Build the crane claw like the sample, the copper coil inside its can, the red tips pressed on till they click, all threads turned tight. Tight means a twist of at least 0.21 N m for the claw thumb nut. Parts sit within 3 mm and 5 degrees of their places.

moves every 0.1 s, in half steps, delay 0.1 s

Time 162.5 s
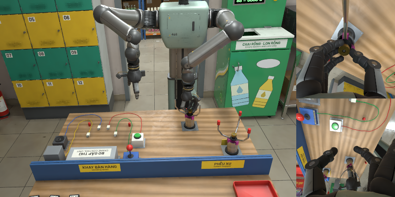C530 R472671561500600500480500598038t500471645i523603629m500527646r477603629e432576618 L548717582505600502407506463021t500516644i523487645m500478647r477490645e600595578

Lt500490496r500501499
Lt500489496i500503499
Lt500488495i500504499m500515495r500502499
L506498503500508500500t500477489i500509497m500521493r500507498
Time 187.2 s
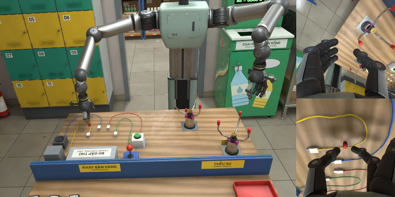C530 R388733593500600500500500600026t500478645i523601630m500521647r477602629e409613648 L626673543500600501416500446036t500528645i523474647m500474646r477474646e664576603

R507524502
R507528502500500500500t500501500i500501499m500498500
R504524502t500504500m500495500
R503516503
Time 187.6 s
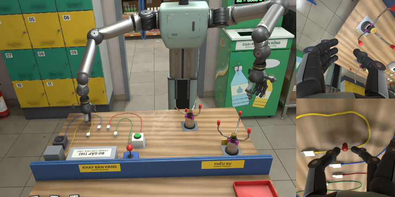C530 R390739593500600500500500600024t500478645i523601631m500520647r477602629e410615646 L626673543500600500416500446036t500528645i523474647m500474646r477474646e664576603

Rt500504500i500502498m500495500
Rt500504500m500495500
Rt500504500m500495500
Rt500504500m500495500
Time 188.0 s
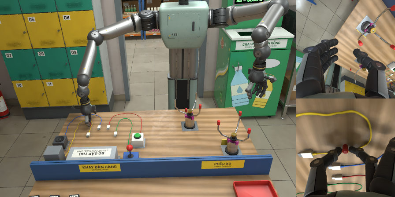C530 R390740593500600500500500600013t500483645i523600632m500514647r477602629e411617645 L626673543500600500416500446036t500528645i523474647m500474646r477474646e664576603

R501498501t500501500m500498499
Rt500503499i500501499m500493497r500498502
Rt500507497i500498501m500488494r500494505
Rt500509496i500495504m500486494
